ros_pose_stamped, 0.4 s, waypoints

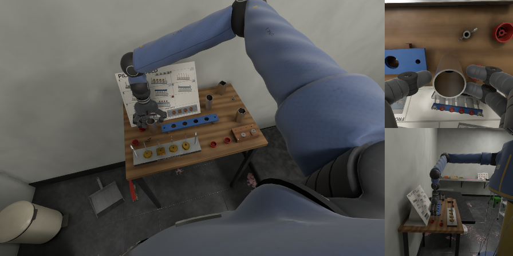R 731 -40 61, 1 0 -100, 22 98 0, 52, tips 0 -38 163, 15 36 163, -15 36 163. Head -22 53. Camera 127 -33 787, 55 -22 -81, -38 -92 0
pose: {position: {x: 0.7308, y: -0.0404, z: 0.0614}, orientation: {x: 0.110, y: 0.994, z: 0.000, w: 0.004}}
gripper: {position: 0.0520}
thumb: {thumb_x: 0.0000, thumb_y: -0.0383, thumb_z: 0.1627}
index: {index_x: 0.0152, index_y: 0.0362, index_z: 0.1633}
middle: {middle_x: -0.0152, middle_y: 0.0362, middle_z: 0.1632}
head: {pan: -0.390, tilt: 0.932}

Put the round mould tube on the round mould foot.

pose: {position: {x: 0.7306, y: -0.0409, z: 0.0615}, orientation: {x: 0.111, y: 0.994, z: 0.007, w: 0.003}}
gripper: {position: 0.0438}
thumb: {thumb_x: 0.0000, thumb_y: -0.0356, thumb_z: 0.1580}
index: {index_x: 0.0152, index_y: 0.0297, index_z: 0.1597}
middle: {middle_x: -0.0152, middle_y: 0.0296, middle_z: 0.1597}
